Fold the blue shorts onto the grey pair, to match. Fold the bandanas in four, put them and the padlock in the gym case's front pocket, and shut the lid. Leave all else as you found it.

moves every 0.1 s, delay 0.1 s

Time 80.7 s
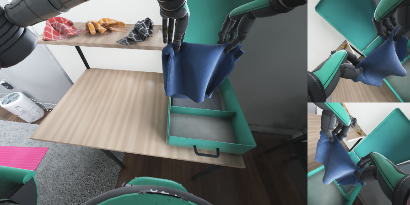C551 R557543339499600504473496596004t517541623i521561626m504559625r487555622l472555609e613538261 L517543345502600504469504405002t517457622i521439626m505441625r487445622l473445609e424518307 E507546

R537499506502500500500e511497480 L535499505502500499500
R531500513502500500500 L530500512503500499500
R524500521503501501500 L523500521503500499500
R519501527503501501500 L518501527504500499500
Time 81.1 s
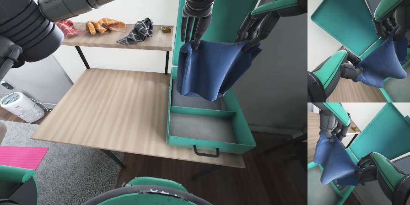C551 R571543342498600507473493596004t517541623i521561626m504559625r487555622l472555609e617537254 L531543348502600507469507405002t517457622i521439626m505441625r487445622l473445609e438517309 E507546

R516501530504500501500 L515501531504500498500
R515502531504500501500 L514501533504500498500
R513502531504500500500 L512502533504500499500
R510503531504500500500 L510503532504500499500e517502499
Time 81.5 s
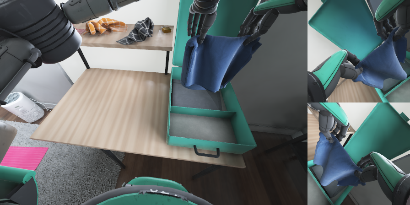C551 R578544355496599512473488595004t517541623i521561626m504559625r487555622l472555609e615539257 L538544360504599511469512406002t517457622i521438626m505441625r487445622l473445609e447518308 E507546

R507503530 L507503531504500499500e513501498
R505504530503501501500 L505503531504500498500e514502499
R504504529503501501500 L504503530504500498500e515503499
R504505528503500500500 L503504530503500499500
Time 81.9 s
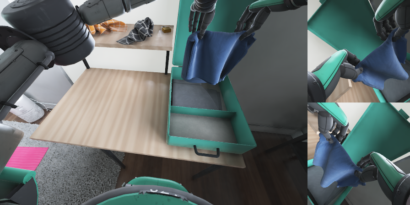C551 R581546368495599515473484595004t517541623i521561626m504559625r487555622l472555609e610539265 L541546373506599515469516406002t517457622i521439626m505441625r487445622l473445609e454519308 E507546

R504504527503500500500 L503504529503500499500
R503505526503500500500 L503505527503500499500e517502496
R503504522503500500500 L502504522e517497496
R502502516 L501501517502500499500e513497496
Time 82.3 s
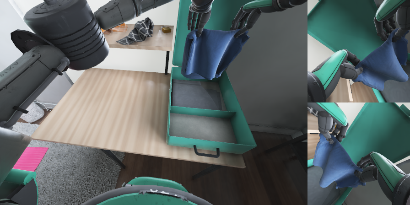C551 R583548379495598518473481594004t517541623i521561626m504559625r487555622l472555609e605539272 L543548385507598518469519407002t517457622i521438626m505441625r487445622l473445609e461520306 E507546

R501500509 L501500511
R500499504 L500499506
R500499501501501500500 L500499501501500500500
L499499500
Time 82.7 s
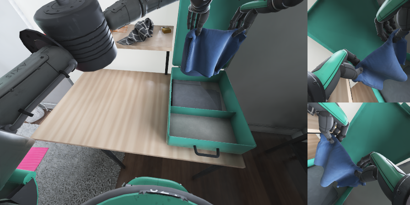C551 R584549383495598520473480594004t517541623i521561626m504559625r487555622l472555609e602539275 L544549389507598519469520407002t517457622i521438626m505441625r487445622l473445609e466520305 E507546

hold
hold
hold
hold
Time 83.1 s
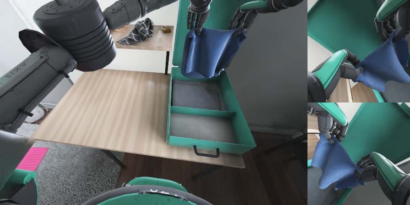C551 R584549383495598520474479594004t517541623i521561626m504559625r487555622l472555609e602539275 L544549389507598520469521407002t517457622i521438626m505441625r487445622l473445609e466520305 E507546

E486491
E459472
E429452
E412440
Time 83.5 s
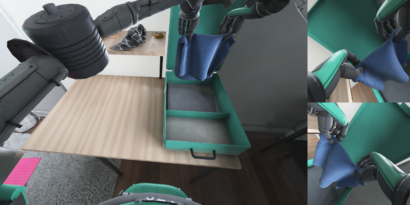C548 R570550389493598520466479592004t517541623i521561626m504559625r487555622l472555609e598540283 L530550392506598520477521405002t517457622i521438626m505441625r487445622l473445609e459521301 E502543

E418444
E444462
hold
hold
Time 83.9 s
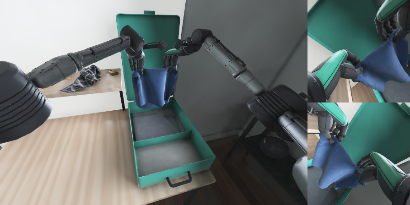C535 R518555402488598517439479577004t517541623i521561626m504559625r487555622l472555609e576545309 L479555392499598521507521403002t517457622i521438626m505441625r487445622l473445609e439526284 E484531

hold
hold
hold
hold
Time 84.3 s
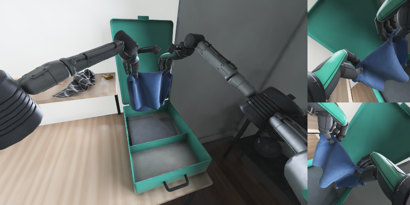C535 R514555402487598516438479575004t517541623i521561626m504559625r487555622l472555609e574545310 L475556391499598521509521403002t517457622i521438626m505441625r487445622l473445609e438526283 E483530

hold
hold
hold
hold
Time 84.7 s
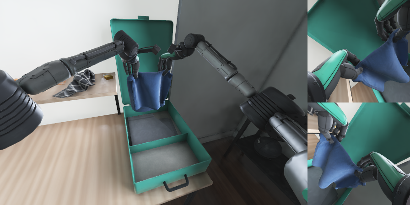C535 R514555402487598516438479575004t517541623i521561626m504559625r487555622l472555609e574545310 L475556391499598521509521403002t517457622i521438626m505441625r487445622l473445609e438526283 E483530

hold
hold
hold
hold
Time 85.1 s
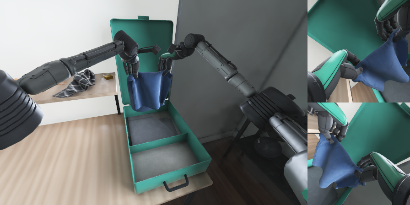C535 R514555402487598516438479575004t517541623i521561626m504559625r487555622l472555609e574545310 L475556391499598521509521403002t517457622i521438626m505441625r487445622l473445609e438526283 E483530

hold
hold
hold
hold
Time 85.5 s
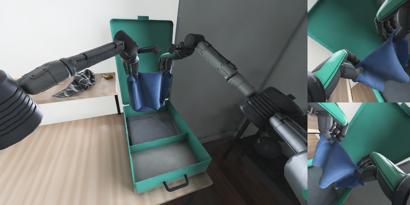C535 R514555402487598516438479575004t517541623i521561626m504559625r487555622l472555609e574545310 L475556391499598521509521403002t517457622i521438626m505441625r487445622l473445609e438526283 E483530

hold
hold
hold
hold
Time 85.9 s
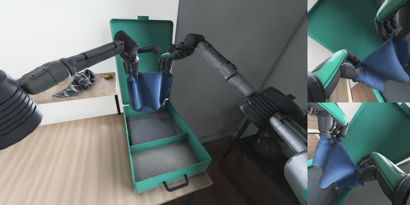C535 R514555402487598516438479575004t517541623i521561626m504559625r487555622l472555609e574545310 L475556391499598521509521403002t517457622i521438626m505441625r487445622l473445609e438526283 E483530

hold
hold
hold
hold
hold
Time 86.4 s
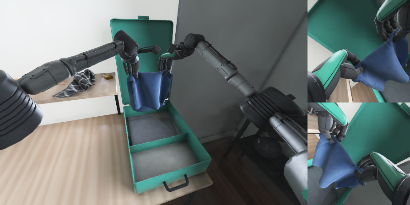C535 R514555402487598516438479575004t517541623i521561626m504559625r487555622l472555609e574545310 L475556391499598521509521403002t517457622i521438626m505441625r487445622l473445609e438526283 E483530

hold
hold
hold
hold
hold
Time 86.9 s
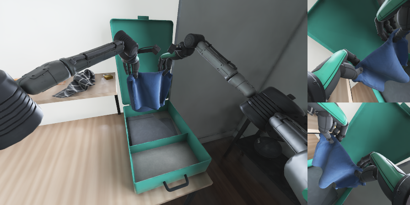C535 R514555402487598516438479575004t517541623i521561626m504559625r487555622l472555609e574545310 L475556391499598521509521403002t517457622i521438626m505441625r487445622l473445609e438526283 E483530

hold
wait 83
R500500500501500500500 L500500500501500501500
R499502501502500500500 L500502501502500501500
R499506504505500501500 L499506504504500502500
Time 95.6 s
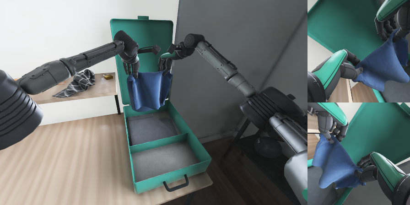C535 R514555402487598517438479575004t517541623i521561626m504559625r487555622l472555609e574545310 L475556391498598521509521403002t517457622i521438626m505441625r487445622l473445609e438526283 E483530

R498510507508500501500 L498510507507499503500
R497516511512501501500 L498515511510499504500
R496519513515501501500 L497519514513500505500
R496522514515501501500 L498522514513500505500
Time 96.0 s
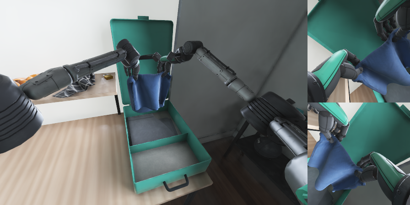C535 R513560406487595527438471573004t517541623i521561626m504559625r487555622l472555609e576549309 L474560395494595530509531405002t517457622i521438626m505441625r487445622l473445609e437529283 E483530

R496523513514501501500 L498523513513500505500
R496524509512501502500 L499523510511500504500
R497524506510500502500 L499523506508500503500e501520501
R499523504507500501500e504510496 L500523503506500502500t501478489e501522500
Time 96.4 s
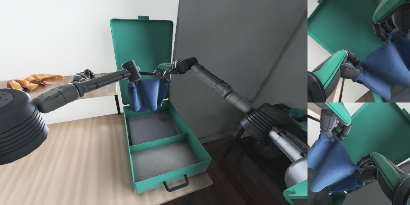C535 R511569412486588545439456566004t517541623i521561626m504559625r487555622l472555609e578557306 L473569401487588546507547412002t517457622i521438626m505441625r487446622l473445609e437536283 E483530

R499524502504500501500 L500524502504500501500e502522499
R499523501503500501500 L500523501504500501500
R500525500503500501500 L500524500503500501500
R501524497 L501524497
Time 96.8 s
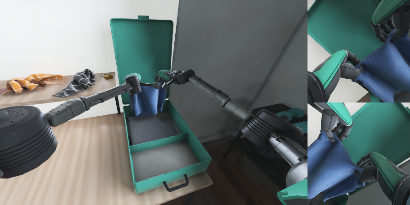C535 R511579414485584552440451563004t517542623i521561626m504559625r487555622l472555609e579561305 L472579403485584552506553416002t517457622i521438626m505441625r487446622l473445609e438544283 E483530

R502524493 L501524493
R504524487498500499500 L503525487499500499500e491517496
R506525480496500499500 L505526480496500499500e487517495
R507525474494500498500 L507525474494500498500e484514495
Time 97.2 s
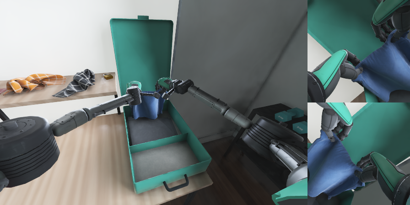C535 R512590411485584552440450563004t517542623i521561626m504559625r487554622l472555609e581565302 L473590400485584553506554416002t517457622i521438626m505441625r487446622l473445609e436550282 E483530

R508526471493500498500 L508525471493500498500e483510495
R509526470492500498500 L509526469492500497500
R509527469491500498500 L509527469491500497500
R509526470491500497500 L508526470491500498500
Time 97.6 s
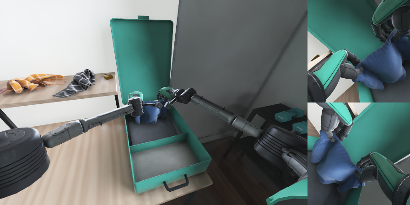C535 R515601400487589544439458567004t517541623i521561626m504559625r487554622l472555609e588568296 L476601389487589545507546411002t517457622i521438626m505441625r487446622l473445609e430555280 E483530

R508526471491500497500 L508525471490500498500
R508525472490500497500 L508524472490500497500
R508524473490500497500 L507524473490500497500e494506497
R508523474490500497500 L507524474490500497500e496505497
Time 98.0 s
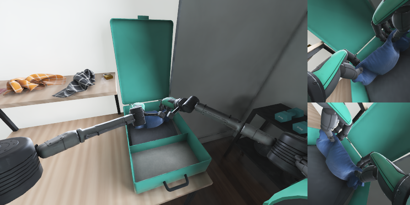C535 R518612387491594533438469572004t517541623i521561626m504559625r487554622l472555609e594569291 L480612376491594533509533406002t517457622i521439626m505441625r487446622l473445609e426560278 E483530

R507523474489500497500 L507523475489500497500
R507521476489500497500 L507522475489500497500
R507522477490500497500 L506521476490500498500
R506517481492500498500 L505517481492500498500
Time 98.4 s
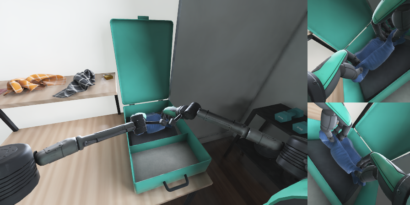C535 R521622376495598518437483575004t517541623i521561626m504559625r487554622l472555609e597568289 L483622365495598518510519402002t517457622i521439626m505441625r487446622l473445609e424563276 E483530

R504513485494500498500 L504513485494500498500
R503508490496500499500 L502507491496500499500
R501504494 L501504495
L501501498499500500500
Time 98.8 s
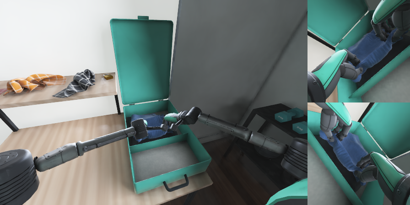C535 R523628369497600509436491577004t517541623i521561626m504559625r487554622l472555609e598568287 L485628358497600509510510401002t517457623i521439626m505441625r487446622l473445609e424566275 E483530

hold
hold
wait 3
R500500499499500499500 L500499499499500500500
R500500499497500499500 L500500498498500499500
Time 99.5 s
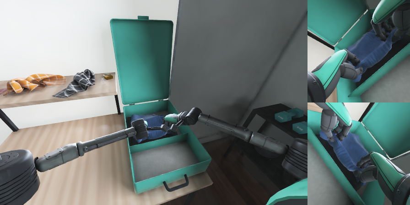C535 R523629369497600509436491577004t517541623i521561626m504559625r487554622l472555609e598568287 L485629358497600509510509401002t517457623i521439626m505441625r487446622l473445609e424566275 E483530

R500500497495500498500 L499500496496500498500
R500501495492500498500 L498501494493500498500
R500503493490500497500 L498502493489500497500
R499504493488499496500 L499504493488500497500
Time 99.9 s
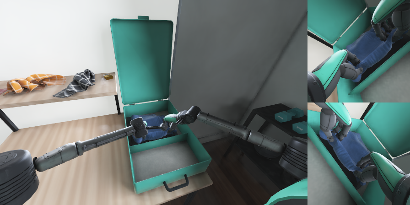C535 R523629367499600502436498577004t517541623i521561626m504559625r487554622l472555609e597568288 L485629356499600503510503401002t517457623i521439626m505441625r487446622l473445609e424566275 E483530

R499505495488499496500 L499505495489500497500
R499506497490500497500t501522490i499484494m500493497 L498506498490500497500t501480490i500517494m500507497e504497503
R499505500494500498500t500517493i499486496m500494498 L498505500493500498500t500484494i500514496m500506498
R499504501497500499500t500515494i499488496m500495498r500499500 L499504501t500486494i499513496m500505498
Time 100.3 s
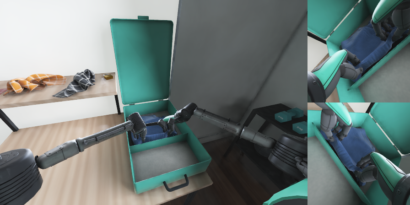C535 R523631364504599486436513576004t517541623i521561626m504559625r487554621l472555609e593569292 L484631354504599487510486401002t517457623i521439626m505441625r487446622l473445609e425565276 E483530

R500502502499500499500t500511496i499491497m500497499r500501500l500502500 L499502501499500500500t499491497i499510497m500504499r500499500l500498500
R500501501t499502499i500496499m500499500r500504500l500505500 L499501501t498500499i500505498m500501499r500496500l500495500
R500500502t498493500i500502499m500504500r500508500l501506500 L499500502t498509501i500499499m500497500r500492500l499491500
R500500502t498494500i500500499m500502500r500506500l500506500 Lt498507501i500500499m500499500r500495500l500495500
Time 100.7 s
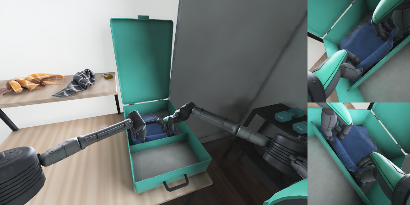C535 R523632365505598483436516575005t517539624i521560626m504559625r487555621l472557609e591570293 L484632354505599484509483402004t517460624i521440626m504441625r487444622l473443609e426565276 E483530

Rt498489501i500506500m500507500r500508500l500507500 L500499502t498511501i500494500m500493500r500492500l500492500
R499499501t499493500i500503500m500503500r500504500l500505500 Lt498507500i500497500m500497500r500497500l500497500
R499499501t499492500i500507500m500506500r500507500l500508500e499497502 L500499501t499508500i500493500m500493500r500493500l500493500
R499499502t500499500i500502500m500502500r500502500l500503500 L500499501t500501500i500498500m500498500r500498500l500498500
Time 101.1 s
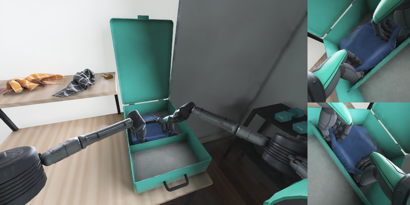C535 R523632366505598483436516575021t515528624i521564625m504564625r487564621l472565609e591570293 L484632355505599484509483402020t515471625i521436625m504436625r487436622l472434609e427565276 E483530

R500498502t500496500i500506500m500506500r500506500l500507500 L500498502t500504500i500494500m500494500r500494500l500494500
R500497501t501498500i500503500m500503500r500503500l500503500 L500497501t500501500i500498500m500498500r500497500l500497500
R500491501502500501500t500495500i500505500m500505500r500506500l500505500 L499491501502500500500t500505500i500495500m500495500r500494500l500494500
R500485501503500501500t500498500i500502500m500502500r500502500l500502500 L499485500503500501500t500502500i500498500m500498500r500498500l500498500
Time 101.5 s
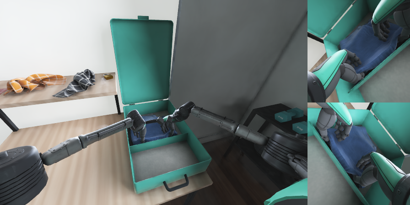C535 R523632366505598483436516575031t515524624i521569625m504570625r487570621l472572609e590569294 L484632356505599484509483402030t515475624i521431625m504431625r487430622l472428609e428564277 E483530

R501478501504500501500t500497500i500504500m500504500r500503500l500504500 L498477499504500501500t500504500i500496500m500496500r500496500l500496500
R503472502505501502500t500498500r500502500 L497472497505500501500i500498500m500498500r500498500l500498500
R505468503506501502500t500498500r500502500 L494469493506501502500i500498500m500498500r500498500l500498500
R507466504507502502500 L492467489507502502500m500499500
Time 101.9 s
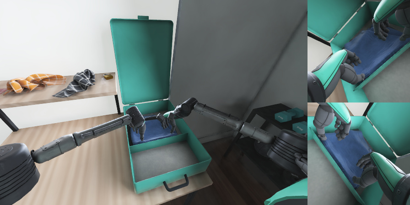C535 R523624367503599489436511576038t515521624i521573625m504574625r487574622l472576609e594567293 L483623355504599489510489401037t514479625i521427625m504427625r487426622l472424609e423562276 E483530

R508465506507502502500 L489465486507503502500e472485494
R510464507507502502500 L487464484506504502500
R510464508506502502500 L487465483506504502500
R510466508506503502500 L488467483506503502500
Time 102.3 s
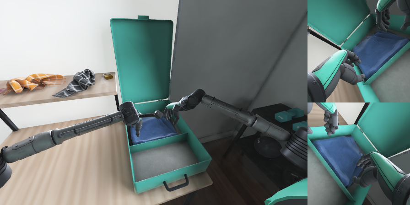C535 R526609370500600499438501579039t515520624i521574625m504574625r487574622l472577609e599562290 L479609351500600500506500400039t514480625i521426625m504426625r487426622l472424609e412556274 E483530

R508472506505503502500 L490473485505503501500
R507479504504502501500 L491479489503502501500
R504487503 L495487493501501501500
R502493502501500500500 L497493497
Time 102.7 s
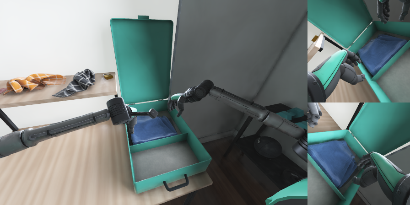C535 R530597373498600507441493581039t515520624i521574625m504574625r487574622l472577609e602558289 L474597345498600508502508400039t514480625i521426625m504426625r487426622l472424609e403552270 E483530

R501497501 L499497499500501500500
hold
hold
hold
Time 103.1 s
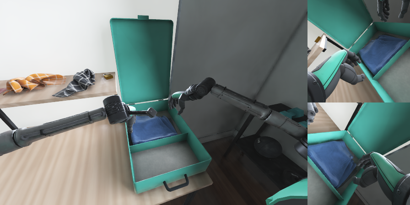C535 R530595373498600508441493581039t515520624i521574625m504574625r487574622l472577609e603557289 L474595344498600508501508400039t514480625i521426625m504426625r487426622l472424609e402552269 E483530

R500499499 L498499499
R499497499501501501500t500499500m500501500r500501500l500501500 L495497498501499500500t501501500i500499500m500499500r500499500l500499500
R498493497502501501500 L488493496502499501500e489494493
R497489494502502501500i500501500r500501500l500501500 L480489494503499501500t500502500i500499500m500499500r500499500l500498500e483491488
R496483491503502501500t500499500 L470484491503499501500l500499500
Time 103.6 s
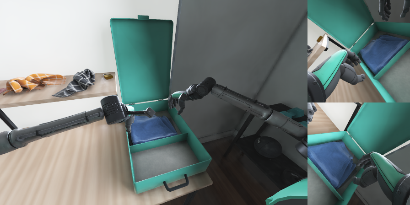C535 R530594373497600509442491581040t515519624i521574625m504575625r487575622l472577609e603557288 L471594343497600510501510400040t515480625i521426625m504425625r487425622l472423609e400551268 E483530

R495480490504503502500t500498500i500502500m500501500r500501500l500501500 L463480488504499500500t500502500i500499500m500499500r500499500l500499500
R495478489505503502500 L459478487504498501500
R495476488505503502500m500502500r500502500l500502500 L458477487504498501500i500498500m500498500r500498500l500499500
R495476488504503502500i500501500m500501500 L458476487505498501500t500501500
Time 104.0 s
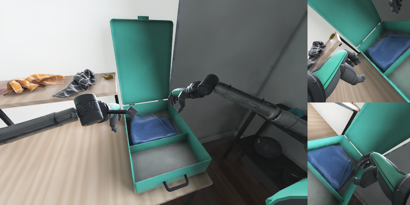C535 R528587369496599515445485582043t514518624i521576625m504576625r487576622l472578609e606554286 L457587339496599515503515401043t515482624i521425625m504424625r487424622l472422609e389548258 E483530

R495476489504504503500t501499500i500501500m500501500 L457477487505499501500t500501500l500498500e474488463
R495476489504504503500e505490496 L457477487504498501500t500501500e476487462
R495477489505503502500t500498500i500501500m500501500r500501500l500501500 L457477487504498501500t500502500i500499500m500499500r500499500
R494476489505503502500i500501500m500501500 L458476487505498501500
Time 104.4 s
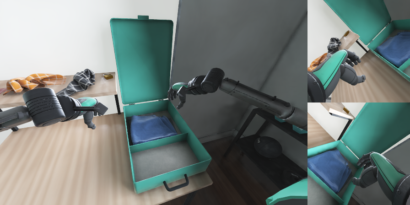C535 R526577365493597521451478584045t515517624i521577625m504577625r487577622l472579610e608551284 L439577334494597522505523403045t515483624i521423625m504423625r487423622l472420609e378543243 E483530

R494477488504503502500t500498500i500502500m500502500r500502500l500502500 L457478487505498501500i500498500m500498500r500498500l500499500
R495477488504503502500 L458478487504498501500t500501500m500499500
R495479490504503502500 L461479488504499501500t500501500m500499500l500499500
R496482492504503502500 L467482490504499501500
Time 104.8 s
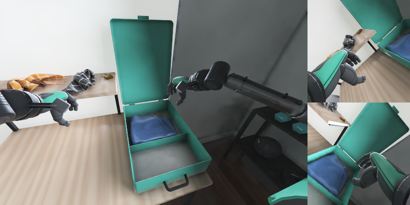C535 R523567360491595528455471584049t515515624i521579625m504579625r487579622l472581610e609548283 L421567329492595529508529405048t515485624i521421625m504421625r487421622l472419609e372540226 E483530

R497486493503502501500 L474486493503499501500
R499491496 L484491496
R499495498 L492495498
R499499500500500500500 L497498499
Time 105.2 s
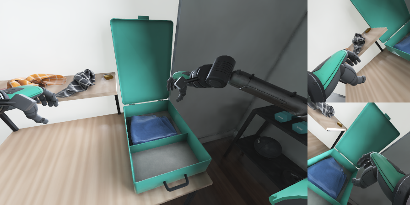C535 R522561358491594533458466584049t515515624i521579625m504579625r487579622l472582610e610547283 L410561326491594533508534406049t515485624i521421625m504421625r487421622l472419609e371538216 E483530

R500500500 L499499500
hold
hold
R500499499
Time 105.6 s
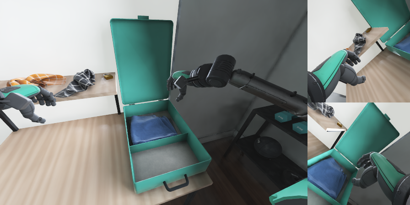C535 R522561357491594533458466584049t515515624i521579625m504579625r487579622l472582610e609547283 L409560325491594533508533406049t515485624i521421625m504421625r487421622l472419609e370538215 E483530

R500494499e499498500 L501494500501500500500e500498500
R500485499e498495499 L501486499e501496500
R500477500501500501500e496490499 L500477499e502492501
R500473499e495489500 L500473499e503490503
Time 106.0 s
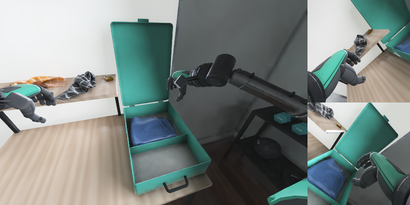C534 R521560358490594533458466584049t515515624i521579625m504579625r487579622l472582610e609550284 L409560326491594534508534406049t515485624i521421625m504421625r487421622l472419609e370541216 E483530

R500475499e494490501 L500474499e503491504
R500479500e495489501 L500479500e503490502
R500482501e495489500 L500482501e503490502
R500483501e495489500 L500483501e503491502
